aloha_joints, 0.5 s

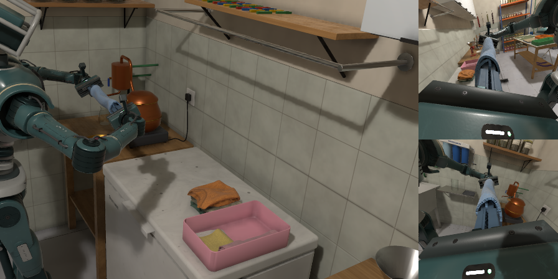R joints 66 70 -73 116 -7 46 -119, 391 -109 366, -1 100 1, 90 0 43, 3. L joints 59 69 -66 116 -11 46 -115, 392 111 364, 0 -100 0, -91 0 -41, 3. Torso joints 503. Base. Camera -165 -1620 927, 51 77 -39, 85 -53 8
[1.036, 1.212, -1.160, 2.017, -0.195, 0.804, -2.009, 0.03, 1.143, 1.222, -1.283, 2.019, -0.130, 0.799, -2.082, 0.03, 0.503, 0.000, 0.000, 0.000]

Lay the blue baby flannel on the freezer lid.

[1.041, 1.213, -1.156, 2.019, -0.196, 0.803, -2.000, 0.00, 1.148, 1.223, -1.279, 2.021, -0.131, 0.798, -2.076, 0.02, 0.487, 0.000, 0.000, 0.000]
